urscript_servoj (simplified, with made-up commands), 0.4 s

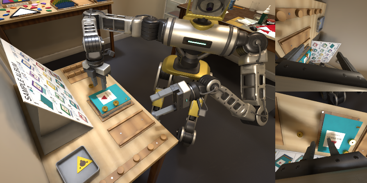R joints 93 90 -88 124 -87 94 44, 319 -376 76, 0 0 -100, 17 98 0, 40. L joints 39 19 -53 127 26 -57 120, 415 -94 142, 55 -78 -29, 26 -17 95, 110. Torso joints 288. Base. Camera 796 -59 582, -69 -19 -70, -30 95 4
right: servoj([1.6195, 1.5702, -1.5347, 2.1575, -1.5189, 1.6415, 0.7628])
right: rq_move(163)
left: servoj([0.6803, 0.3328, -0.9285, 2.2085, 0.4451, -0.9952, 2.0947])
left: rq_move(1)
set_torso([0.288])
set_base([0.000, 0.000, 0.0000])

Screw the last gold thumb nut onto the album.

right: servoj([1.6788, 1.7688, -1.6531, 2.1231, -1.5768, 1.6057, -0.3504])
left: servoj([0.6784, 0.3315, -0.9269, 2.2087, 0.4442, -0.9968, 2.0931])
set_base([0.000, 0.000, -0.0001])
